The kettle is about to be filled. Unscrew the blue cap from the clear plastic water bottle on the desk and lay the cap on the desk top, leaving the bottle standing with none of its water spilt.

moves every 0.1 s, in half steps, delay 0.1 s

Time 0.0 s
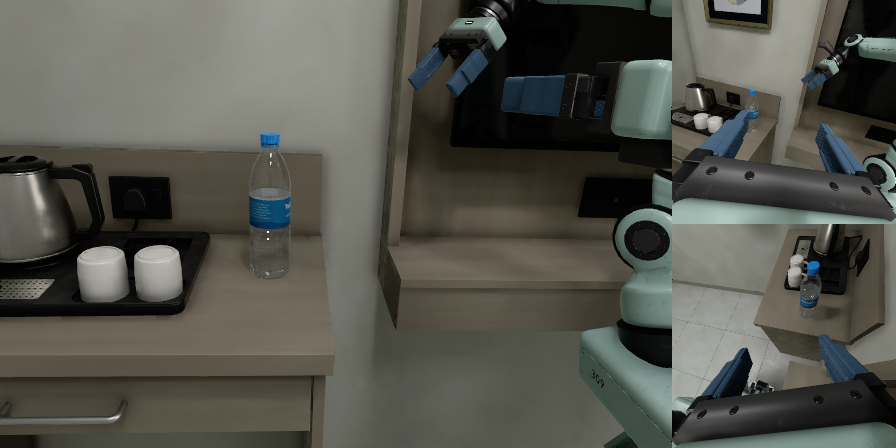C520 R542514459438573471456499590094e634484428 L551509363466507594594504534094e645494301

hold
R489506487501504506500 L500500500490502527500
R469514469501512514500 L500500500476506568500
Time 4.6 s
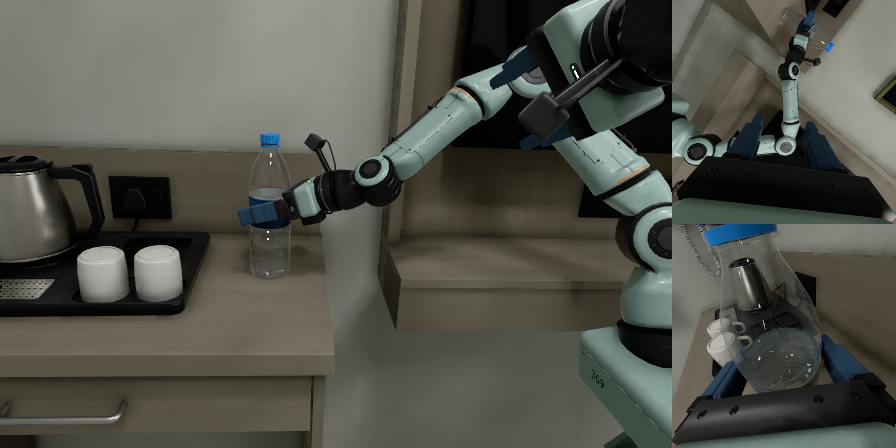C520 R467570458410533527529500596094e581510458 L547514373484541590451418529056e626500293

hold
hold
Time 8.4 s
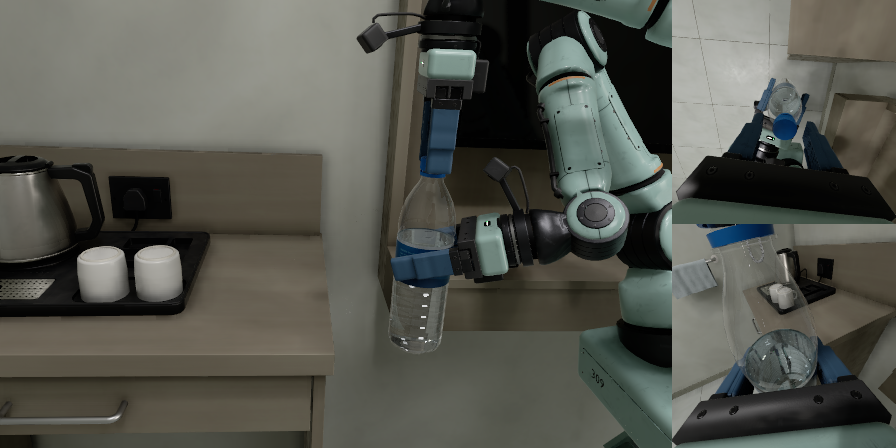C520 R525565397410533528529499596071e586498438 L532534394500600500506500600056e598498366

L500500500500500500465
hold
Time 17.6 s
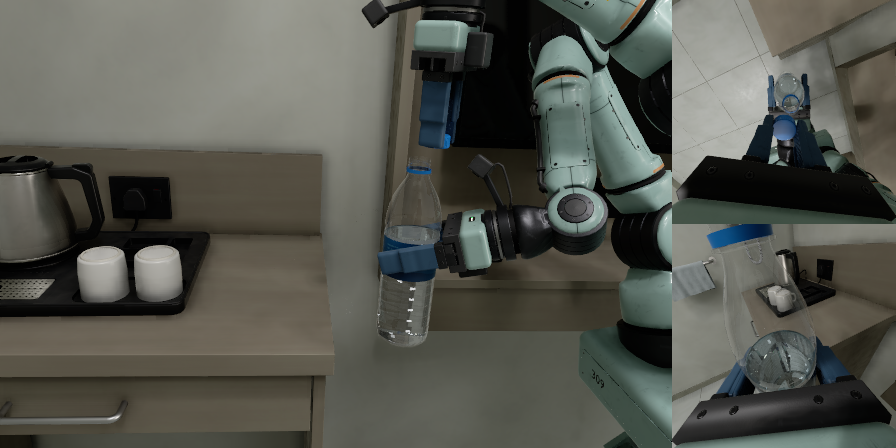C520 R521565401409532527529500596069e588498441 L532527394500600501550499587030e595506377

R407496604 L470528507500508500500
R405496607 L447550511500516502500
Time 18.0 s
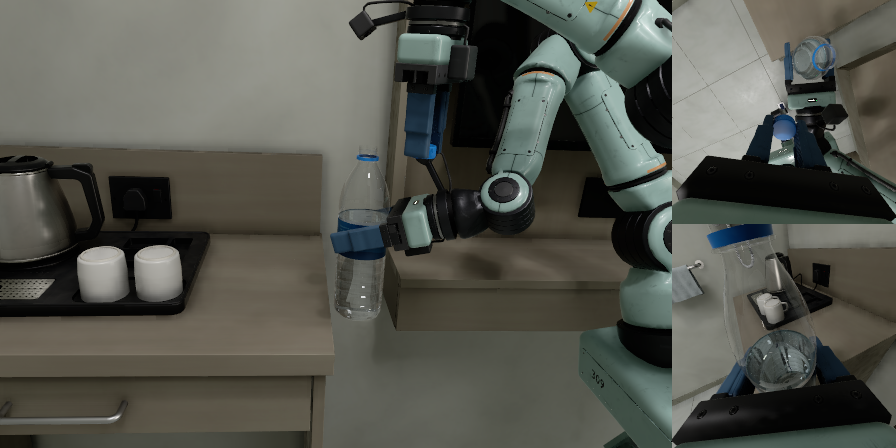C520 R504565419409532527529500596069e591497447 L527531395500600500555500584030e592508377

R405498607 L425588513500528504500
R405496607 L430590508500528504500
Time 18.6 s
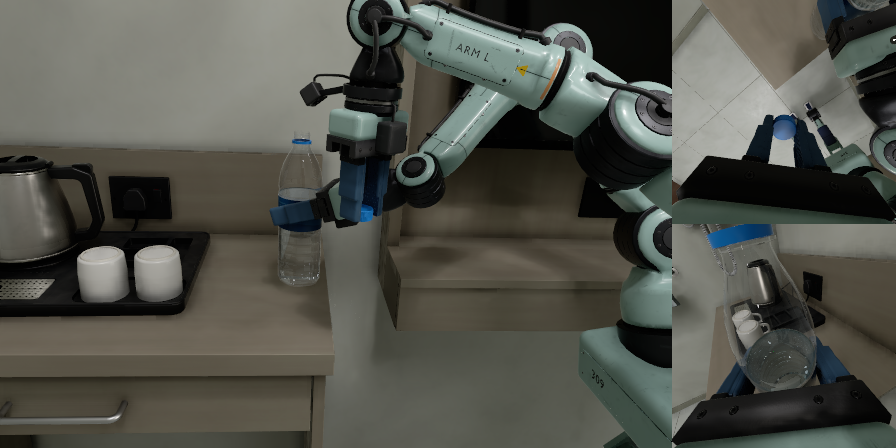C520 R480565445409532527529500596069e588501454 L510553398497600502573501569030e580520377

R431514578 L445610511500528504500
R451524556 L447618515500528504500
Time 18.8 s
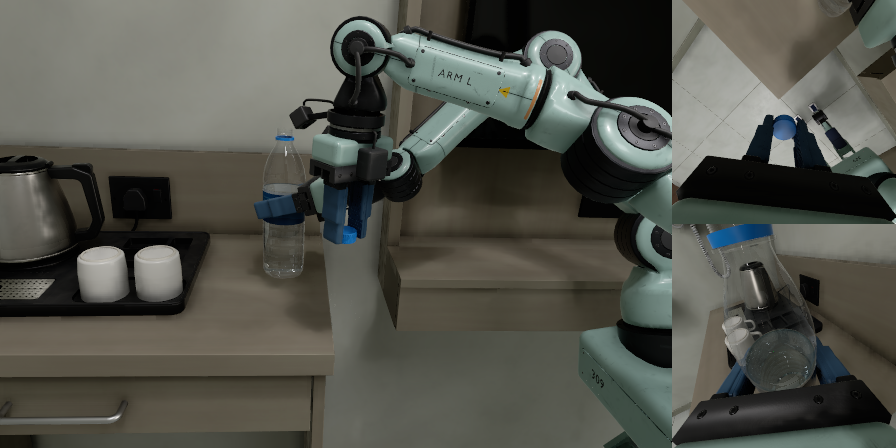C520 R473566452409532527529500596069e586504455 L505562398496600502578502563030e577524377

R471526535 L449624514500528504500
R487522515 L455626516500526504500
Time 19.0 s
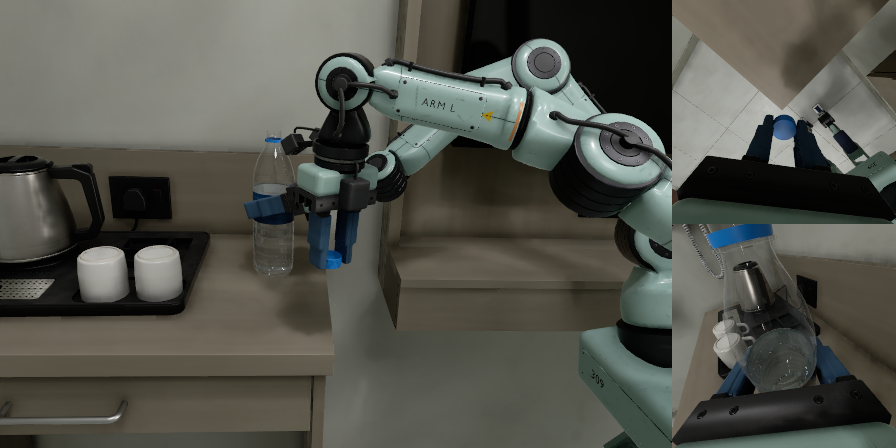C520 R468568457409532527529500596069e583507457 L501571399495600502583503556030e575528378

L461624515503526506500
L469612513502522504500e485556515
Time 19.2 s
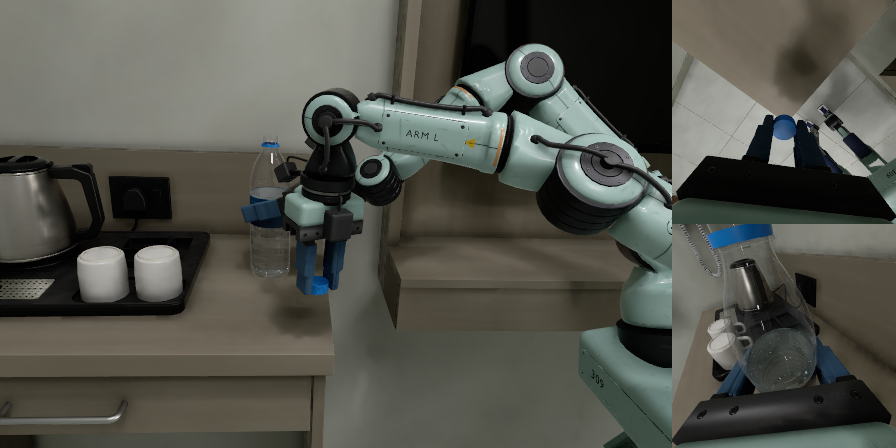C520 R467570458409532527529500596069e581509458 L497582401494600502587504550030e572533378

L479598510
L486576505500508502500
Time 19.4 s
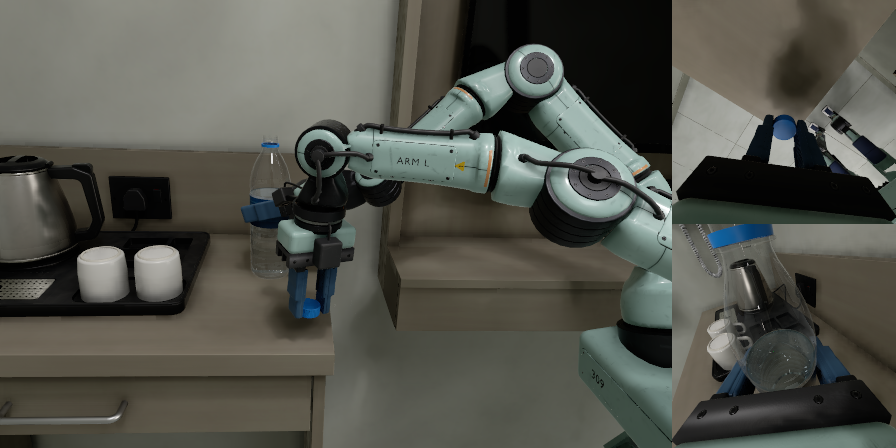C520 R467570458409532527529500596069e581509458 L495591402493600504590505544030e571538379

L494556505
L498532502
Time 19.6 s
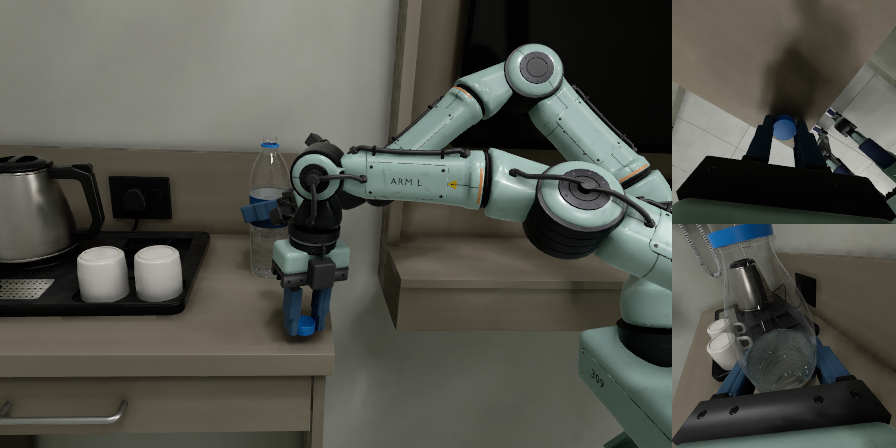C520 R467570458409532527529500596069e581509458 L493598402493600504590505542030e570542381

L500516502
L500506500
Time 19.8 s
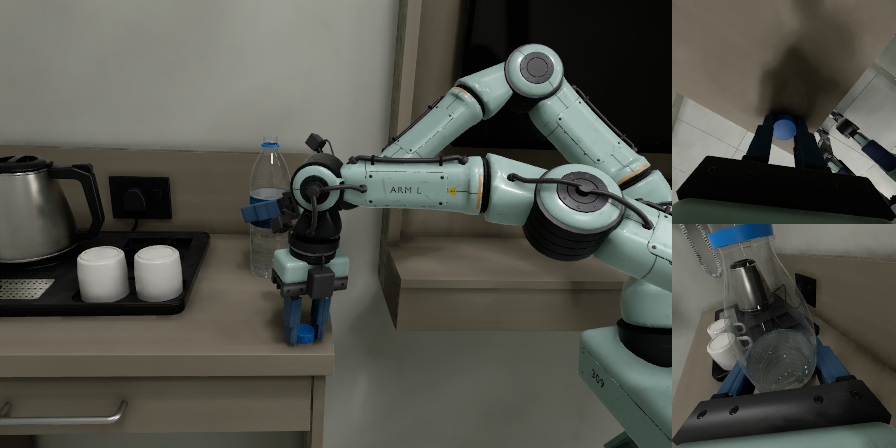C520 R467570458409532527529500596069e581509458 L493600402493600504591505542030e570543382

hold
hold
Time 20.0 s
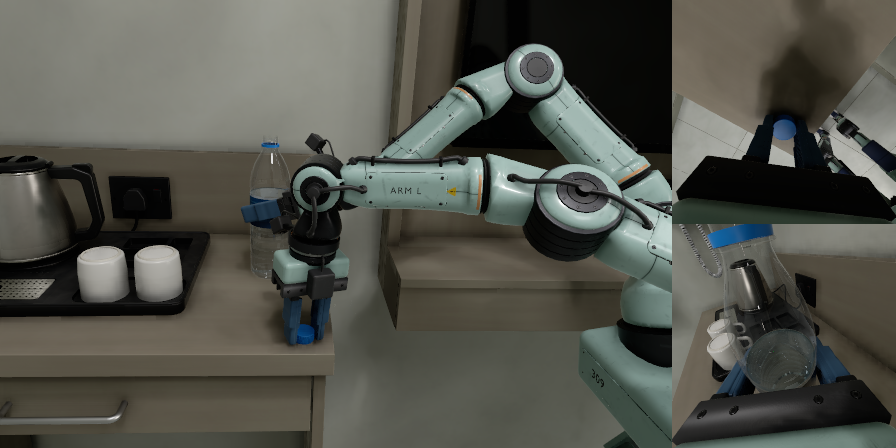C520 R467570458409532527529500596069e581509458 L493600402493600504591505542030e570543382

hold
R500504500500500500525 L500504500500498500526
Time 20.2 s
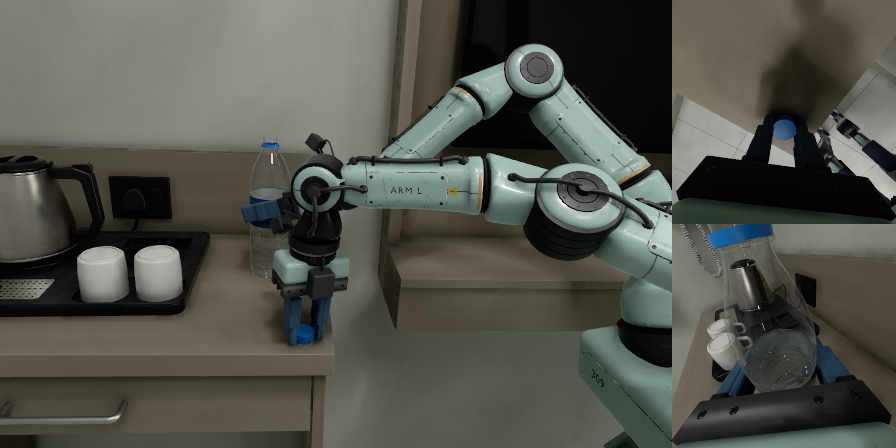C520 R467570458409532527529500596069e581509458 L493600402492600504591505542030e570543382

hold
hold
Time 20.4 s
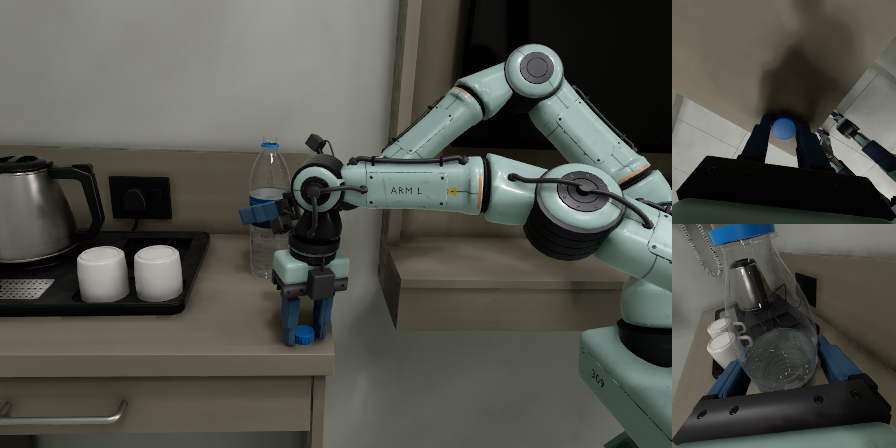C520 R467570458409532527529500596094e581509458 L493600402492600504591506542052e570543382

hold
R504498500 L500498500
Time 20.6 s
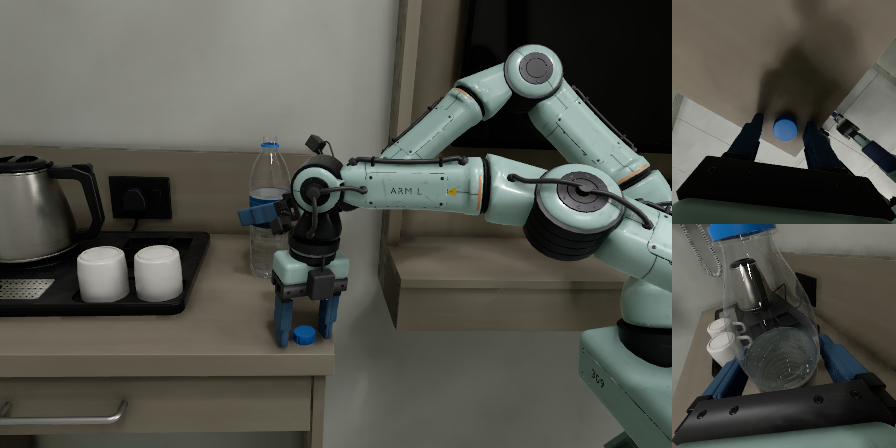C520 R467571458409532527529500596094e581510458 L493600402493600504590505542056e570543382

R525492492 L502478500
R553484483500500498500 L502450500500500502500
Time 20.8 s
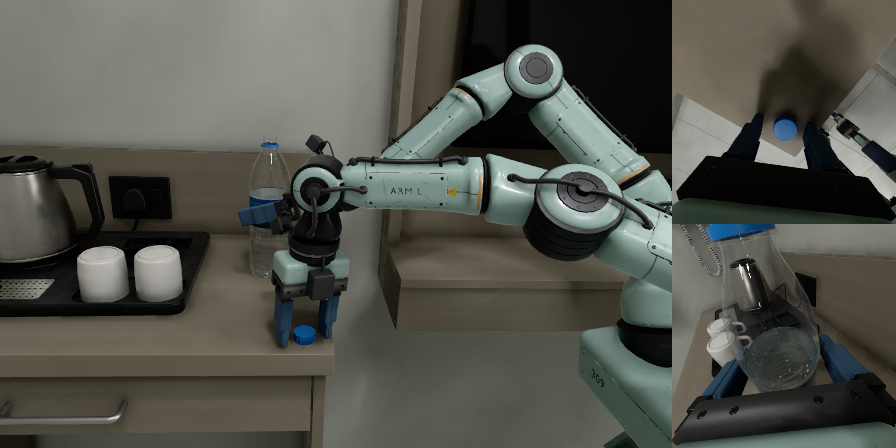C520 R468570458409532527529500596094e581509458 L493600402493600504590505542056e570543382

R582474473498500496500 L504418500505500512500
R602468469497500492500 L506400497510500523500
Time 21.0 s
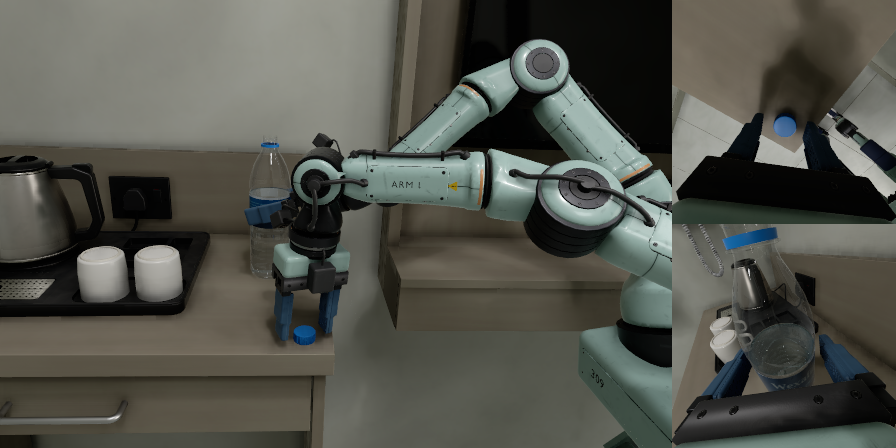C520 R472569456409532527529500596094e583507458 L494596402492600504590506542056e571542381

R611464466495500486500 L510390495515500531500
R615460464494500478500 L515388493515500535500e597386526
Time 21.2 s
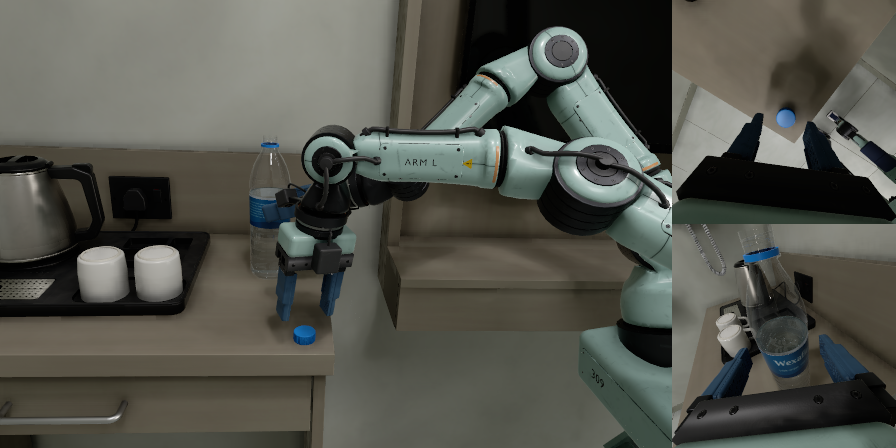C520 R478567455410534527529500596094e589503457 L494590402488599506590509543056e574535383

R605460465492500475500 L517396490515500533500e590402516
R592462468492500475500 L517410492513500529500
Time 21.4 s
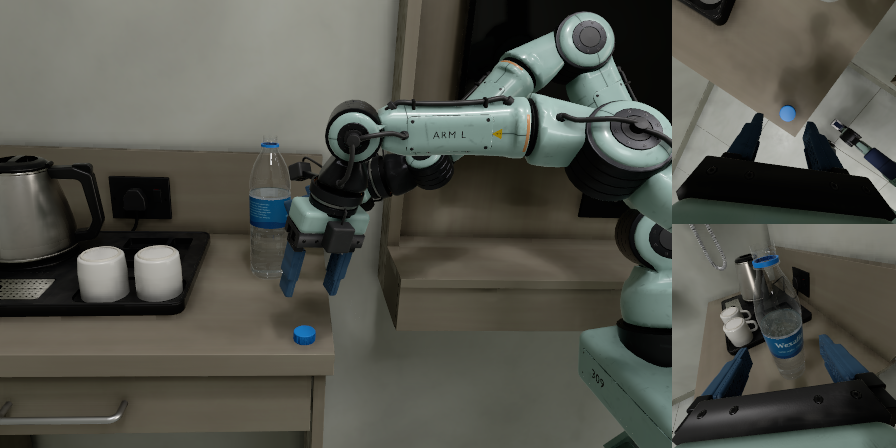C520 R490563451412540526529500596094e597497455 L495579402476596511589517543056e582525385

R562474479494500480500 L512438495508500521500
R533486487 L506466497
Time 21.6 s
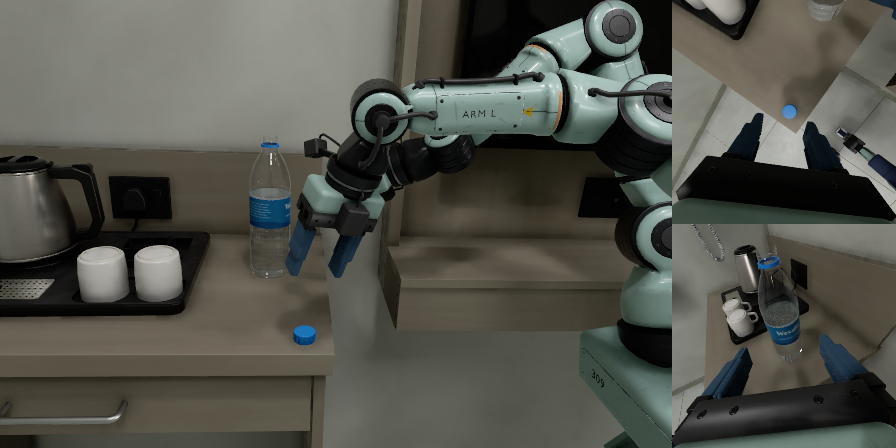C520 R496561450415545526529500596094e605492453 L496573401469594514587522544056e589518386

R512496495
hold
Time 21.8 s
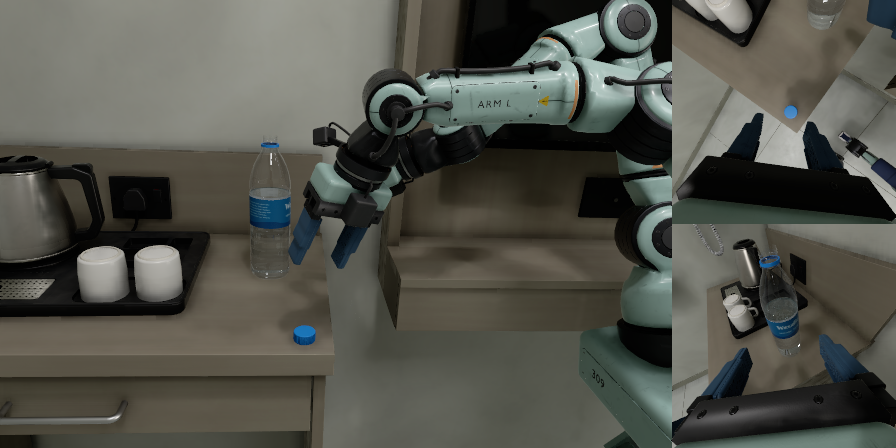C520 R500559448417549525529500596094e610491452 L497569401465592516586525544056e592514386

hold
hold
